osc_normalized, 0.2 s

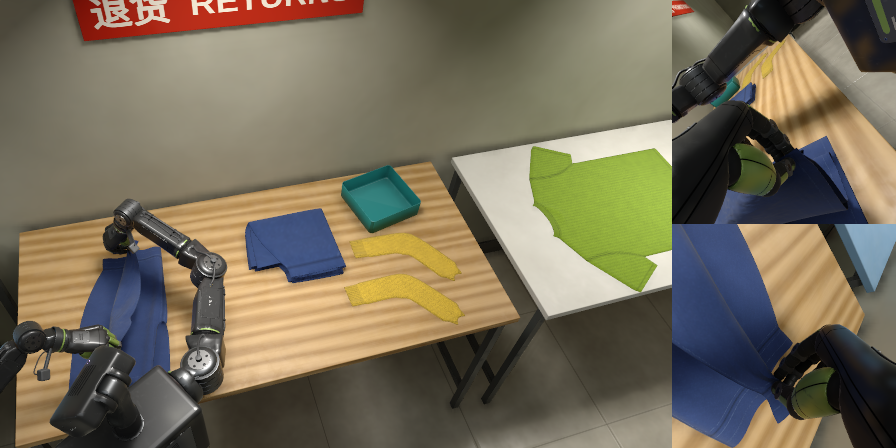R 608 -368 97, 8 -41 -91, 51 80 -32, 0, tips 16 45 122, 19 60 125, 4 57 125, -12 53 122, -28 55 109. L 293 -96 154, -14 -24 -96, 49 83 -27, 0, tips 15 -45 122, 20 -59 125, 5 -59 125, -13 -53 122, -28 -54 109. Base. Camera -587 133 1673, 39 -51 -77, -74 -67 8

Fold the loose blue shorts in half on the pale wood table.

[-0.001, 0.002, -0.020, -0.071, 0.032, 0.013, 1.00, 0.000, 0.000, 0.000, 0.000, 0.000, 0.000, 0.000, 0.000, 0.000, 0.000, 0.000, 0.000, 0.000, 0.000, 0.000, -0.005, -0.004, -0.055, -0.049, 0.028, 0.005, 1.00, 0.000, 0.000, 0.000, 0.000, 0.000, 0.000, 0.000, 0.000, 0.000, 0.000, 0.000, 0.000, 0.000, 0.000, 0.000, 0.000, 0.000, 0.000]
